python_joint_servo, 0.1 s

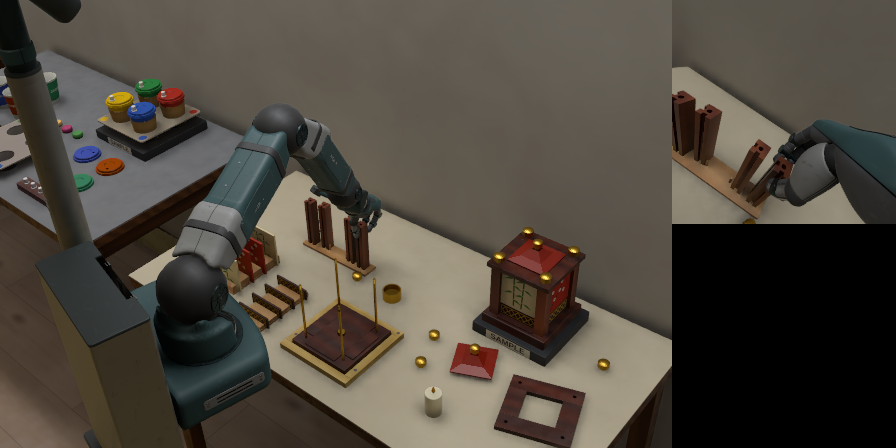R joints -29 62 84 -5 20, 633 352 126, -5 21 -98, 97 23 0, 20, tips 15 30 124, 24 64 125, 6 65 125. Torso joints 753. Base. Camera -295 -1039 1361, 42 69 -59, 82 -56 -7
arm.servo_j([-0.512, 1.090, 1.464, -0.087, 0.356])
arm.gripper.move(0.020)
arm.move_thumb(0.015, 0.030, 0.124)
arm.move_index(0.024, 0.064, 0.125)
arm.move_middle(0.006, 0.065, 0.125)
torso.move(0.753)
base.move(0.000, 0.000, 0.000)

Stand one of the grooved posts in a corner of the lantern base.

arm.servo_j([-0.512, 1.066, 1.478, -0.078, 0.357])
arm.gripper.move(0.005)
arm.move_thumb(0.015, 0.033, 0.124)
arm.move_index(0.024, 0.063, 0.125)
arm.move_middle(0.006, 0.063, 0.124)
